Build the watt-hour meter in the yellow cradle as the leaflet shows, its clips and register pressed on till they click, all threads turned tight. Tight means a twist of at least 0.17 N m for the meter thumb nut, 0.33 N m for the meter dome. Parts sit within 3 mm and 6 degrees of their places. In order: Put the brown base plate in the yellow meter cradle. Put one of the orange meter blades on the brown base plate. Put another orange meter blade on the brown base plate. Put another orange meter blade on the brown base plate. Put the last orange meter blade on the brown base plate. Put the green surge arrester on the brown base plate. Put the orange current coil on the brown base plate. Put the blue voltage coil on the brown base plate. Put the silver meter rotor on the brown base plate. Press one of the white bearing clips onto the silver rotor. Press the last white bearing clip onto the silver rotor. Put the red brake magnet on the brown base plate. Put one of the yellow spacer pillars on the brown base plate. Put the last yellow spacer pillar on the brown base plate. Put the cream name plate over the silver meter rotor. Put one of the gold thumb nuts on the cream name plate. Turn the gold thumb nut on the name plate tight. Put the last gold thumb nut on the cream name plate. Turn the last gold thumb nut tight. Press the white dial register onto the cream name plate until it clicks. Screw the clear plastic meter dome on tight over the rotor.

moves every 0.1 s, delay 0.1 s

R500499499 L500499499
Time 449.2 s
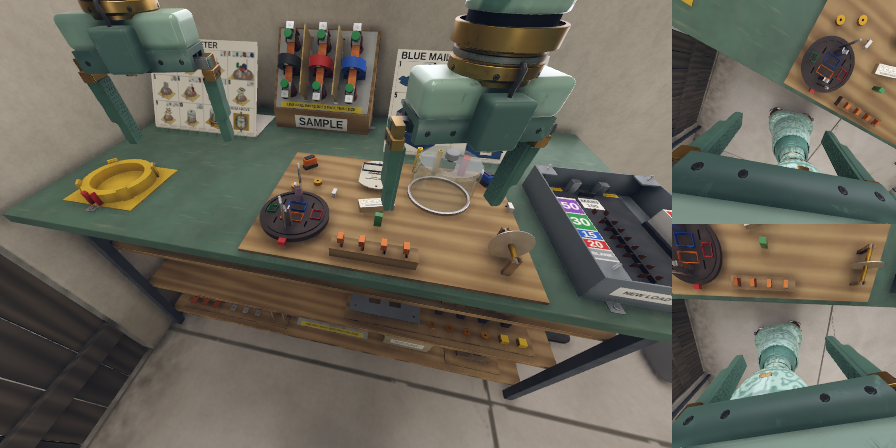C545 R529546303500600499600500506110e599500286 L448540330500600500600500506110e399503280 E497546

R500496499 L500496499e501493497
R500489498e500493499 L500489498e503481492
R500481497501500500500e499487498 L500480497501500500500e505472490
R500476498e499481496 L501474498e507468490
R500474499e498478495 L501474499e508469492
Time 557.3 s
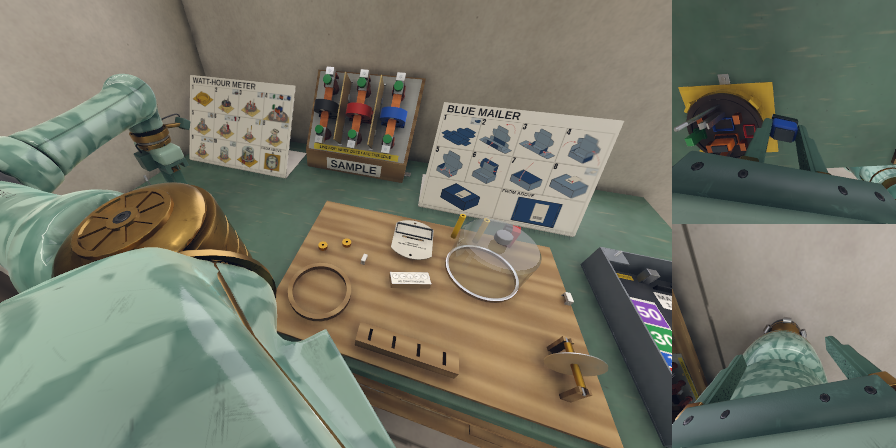C544 R554734188499600500485500401110e562610168 L398596379501600500584499446033e394546307 E558544

Re501500499 L445500507501485501500
L453507506501488501500
L469518505500492502500
L484527503500496502500
L495523502
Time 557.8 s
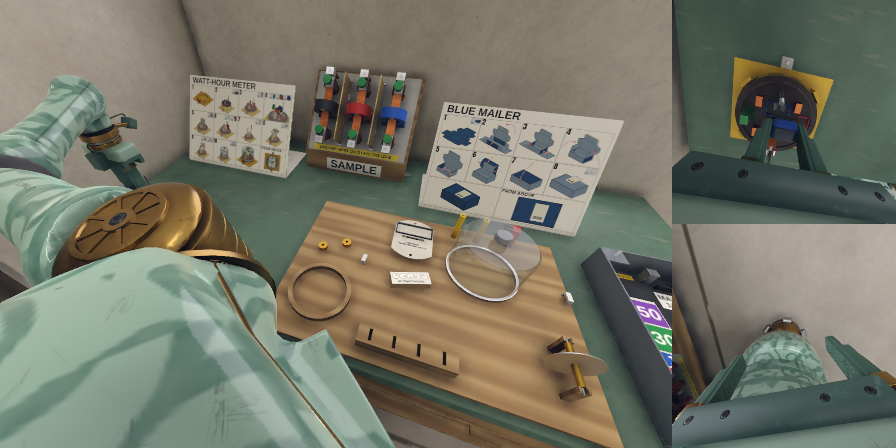C544 R554734188499600500485500401110e563610168 L371599382500600500595500468033e398548315 E558544

L500516501
L500508500
hold
hold
hold
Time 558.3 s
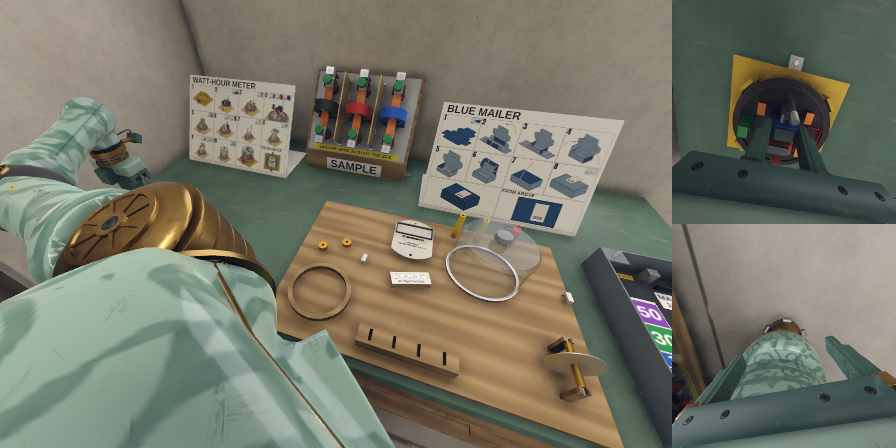C544 R554734188499600500485500401110e562610168 L370607382499600500595501468033e398552316 E558544

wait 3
L500501500500499500500
L500503500
L500505500
L500507500
L500506500500500499500
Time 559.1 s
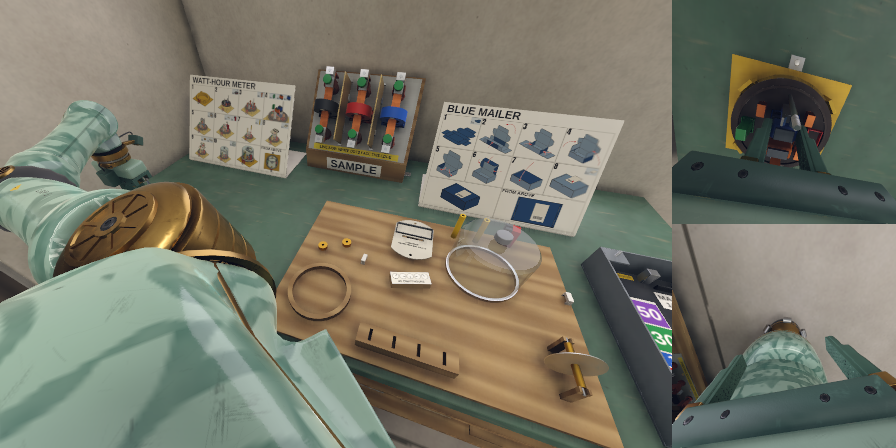C544 R554734188499600500485500401110e562610168 L370609382499600500595501469033e399552316 E558544

L500504500
hold
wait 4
L500499499
hold
hold
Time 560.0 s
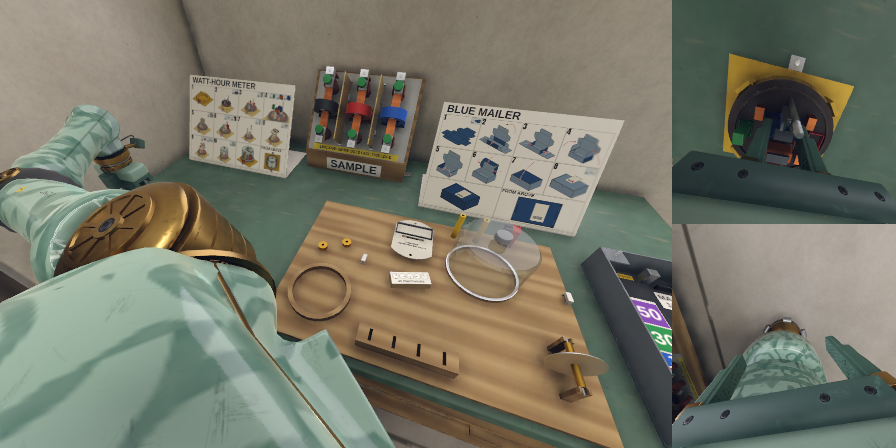C544 R554734188499600500485500401110e562610168 L370611383500600500595500469033e399553317 E558544

hold
L500500500500500500510
L500500500500500500509
hold
hold
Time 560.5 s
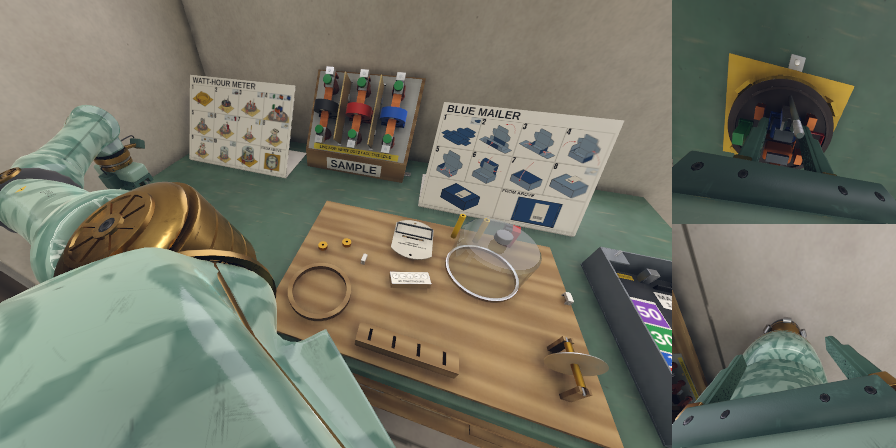C544 R554734188499600500485500401110e562610168 L370611383500600500595500469042e399553317 E558544

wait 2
L500494499
L500488499
L501481499
L505475500
L517477498500503500500
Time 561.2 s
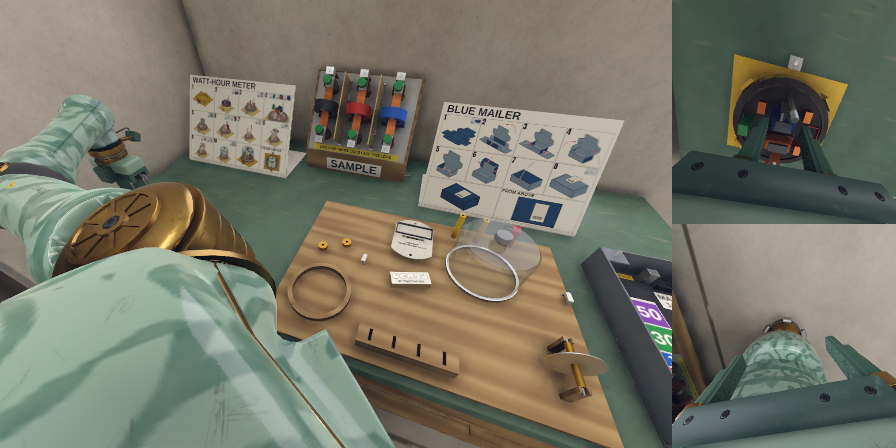C544 R554734188499600500485500401110e562610168 L370605382500600500595500469042e398551316 E558544

L531483496500506500500
L546490494500508500500e492499481
L559496492500510500500e493500482
L565499490500512499500e495499488
L565499489499512499497e498498495
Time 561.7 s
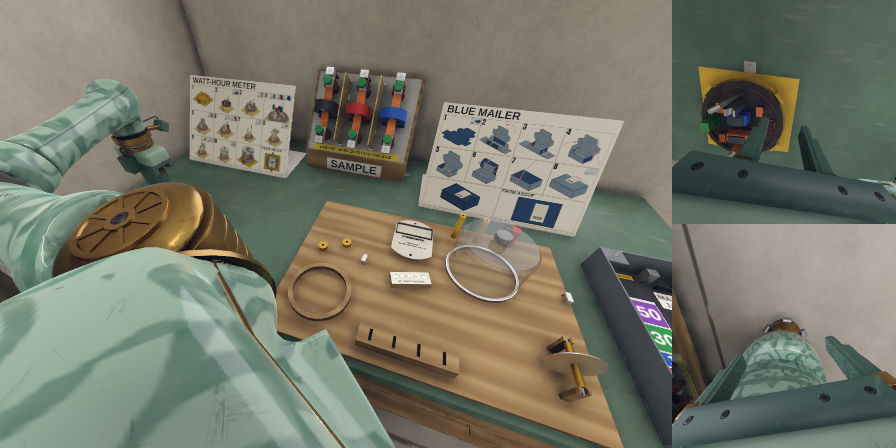C544 R554734188499600500485500401110e562610168 L390598380499600501591501458042e394548308 E558544

L566499488499512499500e500496501
L566500487500512499500e501495504
L565500486500512499500e503496509
L566499485499512499497e505494515
L565499484499512499500e508493521
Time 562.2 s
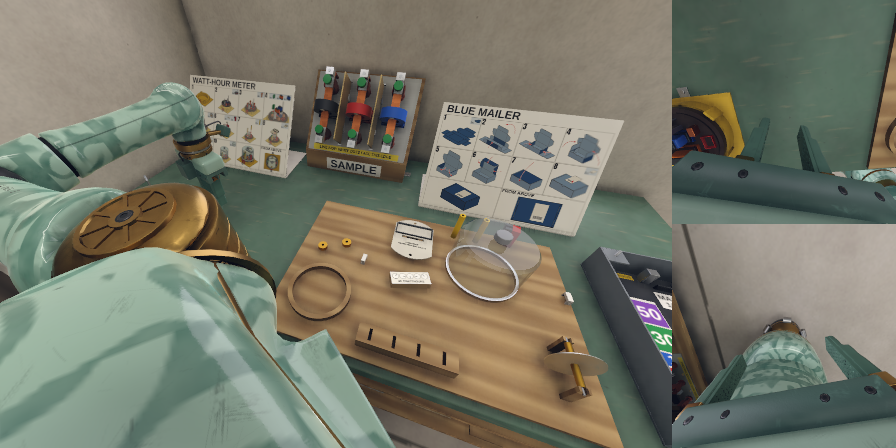C544 R554734188499600500485500401110e562610168 L425598373499600501579502439039e394546308 E558544

L565499482499512499500e511494525
L564499481499512498500e514495528
L564499480500512499496e519496533
L563499479500512499500e523496536
L563499478499512499500e528496539
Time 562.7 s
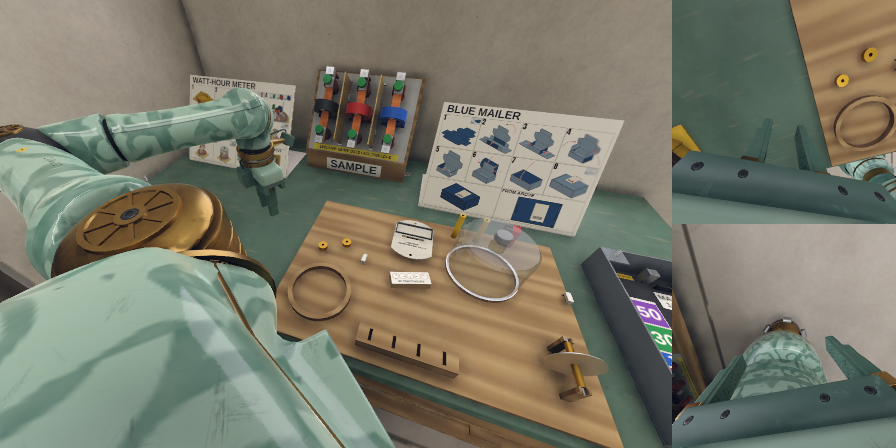C544 R554734188499600500485500401110e562610168 L464597362499600501561501421032e401542322 E558544

L563499477499512499500e536496542
L563499475500513499497e543497542
L561499474500512499500
L561498473500512499500
L561498472500512499500
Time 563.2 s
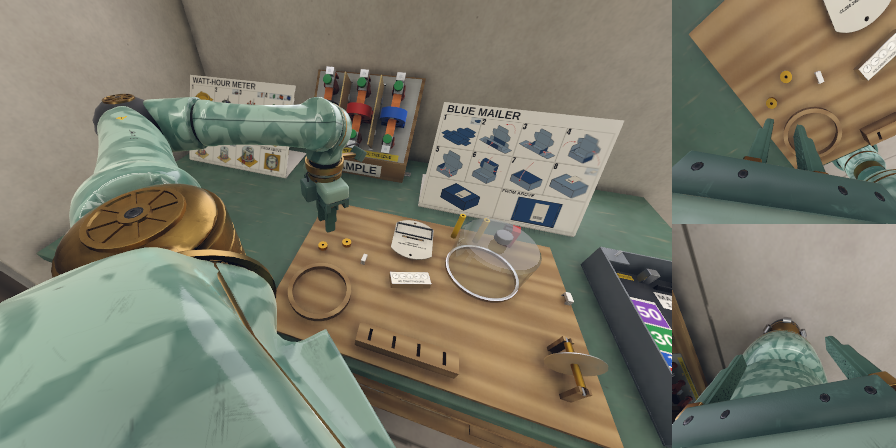C544 R554734188499600500485500401110e562610168 L498597349499600500542501409029e423540345 E558544

L560499471500512499497
L559499470499512499500
L559498469499512499500e569496514
L559498468500512499500
L558498467501512499500
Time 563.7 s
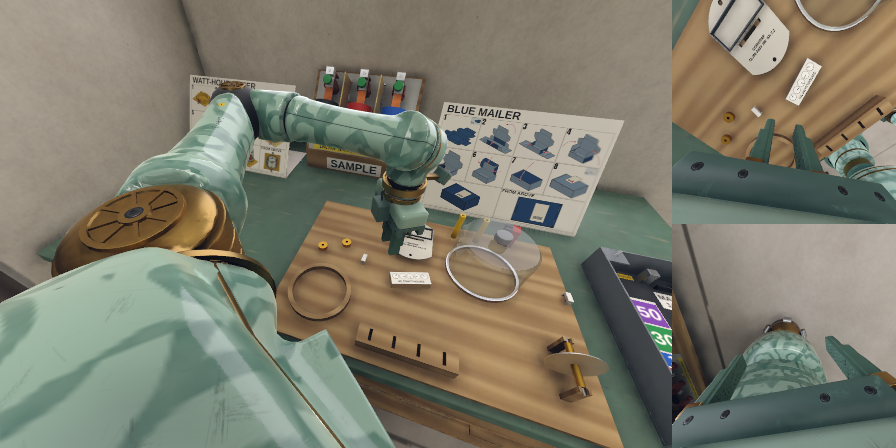C544 R554734188499600500485500401110e562610168 L530597332499600500520500402026e459539358 E558544

L557498465500512499500
L556498465500512499497
L555498464500512499500
L555498463500512499500
L555498462500512499500
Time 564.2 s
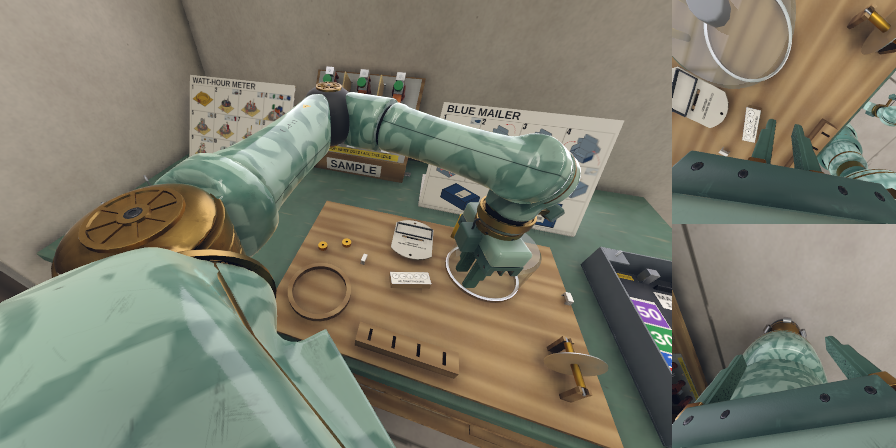C544 R554734188499600500485500401110e562610168 L558596315499600500499500400023e497538353 E558544

L554498461500512499500
L553498461500512498500
L552499460500511498500
L545502464500510499500
L537505470500508499500
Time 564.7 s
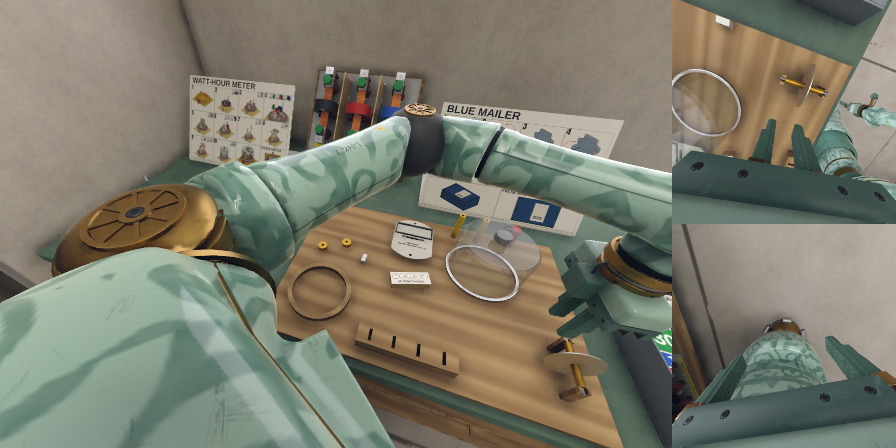C544 R554734188499600500485500401110e562610168 L589596291499600500475500403023e526539332 E558544

L523507482500505498500
L511506492500503498500
L504504498
hold
hold
